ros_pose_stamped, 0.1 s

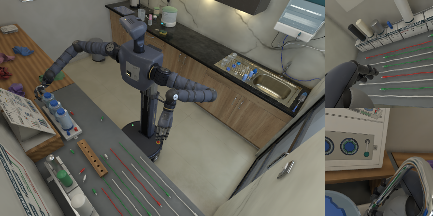R 560 -554 963, 18 24 -95, 71 -70 -4, 10, tips 16 34 124, 25 58 125, 7 59 125, -10 43 56, -22 42 51. L 359 429 1211, 0 0 -100, -94 -34 0, 96, tips 15 12 123, 21 -106 124, 4 -106 125, -13 -107 122, -28 -104 102. Base. Camera 905 714 2079, -59 -32 -74, -57 81 11
right_pose: {position: {x: 0.5598, y: -0.5544, z: 0.9633}, orientation: {x: -0.913, y: -0.379, z: -0.129, w: 0.078}}
right_gripper: {position: 0.0100}
right_thumb: {thumb_x: 0.0157, thumb_y: 0.0338, thumb_z: 0.1242}
right_index: {index_x: 0.0246, index_y: 0.0584, index_z: 0.1252}
right_middle: {middle_x: 0.0069, middle_y: 0.0593, middle_z: 0.1252}
right_ring: {ring_x: -0.0102, ring_y: 0.0428, ring_z: 0.0556}
right_little: {little_x: -0.0220, little_y: 0.0420, little_z: 0.0509}
left_pose: {position: {x: 0.3592, y: 0.4289, z: 1.2109}, orientation: {x: 0.819, y: -0.575, z: 0.001, w: 0.001}}
left_gripper: {position: 0.0960}
left_thumb: {thumb_x: 0.0151, thumb_y: 0.0120, thumb_z: 0.1231}
left_index: {index_x: 0.0211, index_y: -0.1057, index_z: 0.1242}
left_middle: {middle_x: 0.0040, middle_y: -0.1062, middle_z: 0.1253}
left_ring: {ring_x: -0.0125, ring_y: -0.1069, ring_z: 0.1216}
left_little: {little_x: -0.0281, little_y: -0.1044, little_z: 0.1022}
base: {forward: 0.0000, left: 0.0000, turn_left: 0.000}

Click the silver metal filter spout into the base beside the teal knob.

right_pose: {position: {x: 0.5601, y: -0.5530, z: 0.9581}, orientation: {x: -0.913, y: -0.379, z: -0.129, w: 0.078}}
right_gripper: {position: 0.0000}
right_thumb: {thumb_x: 0.0181, thumb_y: 0.0490, thumb_z: 0.1195}
right_index: {index_x: 0.0227, index_y: 0.0500, index_z: 0.1222}
right_middle: {middle_x: 0.0061, middle_y: 0.0503, middle_z: 0.1210}
right_ring: {ring_x: -0.0105, ring_y: 0.0422, ring_z: 0.0561}
right_little: {little_x: -0.0216, little_y: 0.0419, little_z: 0.0509}
left_pose: {position: {x: 0.3592, y: 0.4291, z: 1.2108}, orientation: {x: 0.818, y: -0.575, z: 0.001, w: 0.001}}
